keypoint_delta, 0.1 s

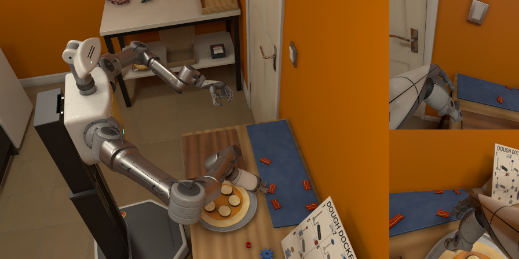R 94 1263 931, 18 92 35, 85 3 -52, 60, tips 12 13 134, 26 89 136, 7 89 135, -11 44 71. L 6 1196 1380, 32 64 -69, -91 0 -42, 17, tips 16 -27 123, 18 -74 124, 7 -47 80, -11 -43 71. Base. Camera 1330, -8 70 71, 99 12 0

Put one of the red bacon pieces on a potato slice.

R523503506496493513513488526t500500499m500500500r500500500 L500500500504500502496500498t500500500i499500500m499500500r500500500 B500500500
